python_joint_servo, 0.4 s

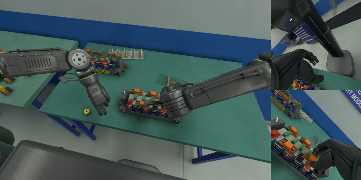R joints 104 23 -124 133 44 -77 121, 400 -46 1000, 0 -1 -100, 100 1 0, 13, tips 12 26 104, 20 52 105, 5 52 105, -8 36 47, -18 35 43. L joints 86 68 -101 123 119 -75 -88, 313 203 1017, 0 0 -100, 71 70 0, 38, tips 12 -14 104, 20 -65 105, 5 -64 106, -8 -34 55, -18 -32 50. Torso joints 808. Base. Head 12 55. Camera 119 15 1468, 56 12 -82, 21 -98 0
right.servo_j([1.813, 0.396, -2.157, 2.313, 0.776, -1.346, 2.116])
right.gripper.move(0.013)
right.move_thumb(0.012, 0.026, 0.104)
right.move_index(0.020, 0.052, 0.105)
right.move_middle(0.005, 0.052, 0.105)
right.move_ring(-0.008, 0.036, 0.047)
right.move_little(-0.018, 0.035, 0.043)
left.servo_j([1.503, 1.187, -1.755, 2.154, 2.074, -1.303, -1.532])
left.gripper.move(0.038)
left.move_thumb(0.012, -0.014, 0.104)
left.move_index(0.020, -0.065, 0.105)
left.move_middle(0.005, -0.064, 0.106)
left.move_ring(-0.008, -0.034, 0.055)
left.move_little(-0.018, -0.032, 0.050)
torso.move(0.808)
base.move(0.000, 0.000, 0.000)
head.move(0.210, 0.959)

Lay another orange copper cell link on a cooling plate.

right.servo_j([1.814, 0.395, -2.155, 2.319, 0.777, -1.353, 2.121])
right.gripper.move(0.000)
right.move_thumb(0.014, 0.039, 0.100)
right.move_index(0.019, 0.045, 0.103)
right.move_middle(0.005, 0.047, 0.103)
right.move_ring(-0.008, 0.035, 0.047)
left.servo_j([1.504, 1.193, -1.756, 2.162, 2.072, -1.301, -1.530])
base.move(0.001, 0.000, 0.000)
head.move(0.213, 0.959)
